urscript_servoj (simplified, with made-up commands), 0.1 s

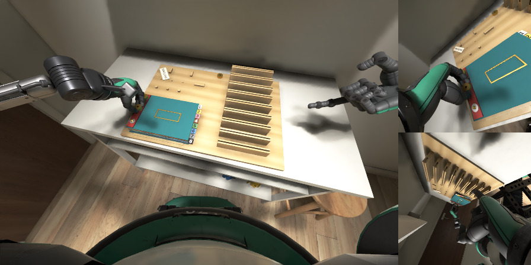R joints -10 55 36 110 -52 89 -56, 401 -306 238, 32 91 27, -7 31 -95, 56, tips 17 21 106, 26 143 97, 6 40 64, -10 38 59, -21 38 54. L joints 71 78 -76 132 49 -61 53, 446 222 67, -1 1 -100, -99 17 1, 17, tips 15 -31 124, 24 -63 126, 6 -63 125, -10 -40 60, -21 -41 54. Torso joints 233. Base. Head 1 52. Camera 131 2 447, 50 1 -87, 2 -100 0
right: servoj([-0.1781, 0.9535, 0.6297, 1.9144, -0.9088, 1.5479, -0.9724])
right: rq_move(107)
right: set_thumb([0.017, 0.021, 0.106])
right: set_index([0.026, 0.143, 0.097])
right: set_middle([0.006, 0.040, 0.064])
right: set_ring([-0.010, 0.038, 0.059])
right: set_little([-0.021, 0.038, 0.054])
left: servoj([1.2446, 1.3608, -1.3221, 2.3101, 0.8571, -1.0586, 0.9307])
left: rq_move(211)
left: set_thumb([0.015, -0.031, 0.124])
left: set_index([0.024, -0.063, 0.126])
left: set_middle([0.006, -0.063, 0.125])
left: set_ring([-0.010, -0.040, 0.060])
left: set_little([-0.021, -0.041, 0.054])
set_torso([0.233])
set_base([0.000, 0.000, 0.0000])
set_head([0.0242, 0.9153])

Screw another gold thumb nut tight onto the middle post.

right: servoj([-0.1790, 0.9528, 0.6320, 1.9150, -0.9085, 1.5489, -0.9718])
right: rq_move(108)
right: set_middle([0.005, 0.040, 0.065])
right: set_ring([-0.010, 0.038, 0.060])
right: set_little([-0.020, 0.037, 0.054])
left: servoj([1.2483, 1.4123, -1.3140, 2.2175, 1.2075, -0.8376, 0.3192])
left: rq_move(252)
left: set_thumb([0.016, -0.041, 0.121])
left: set_index([0.023, -0.054, 0.123])
left: set_middle([0.006, -0.057, 0.123])
left: set_ring([-0.010, -0.040, 0.058])
left: set_little([-0.021, -0.041, 0.053])
set_head([0.0252, 0.9137])
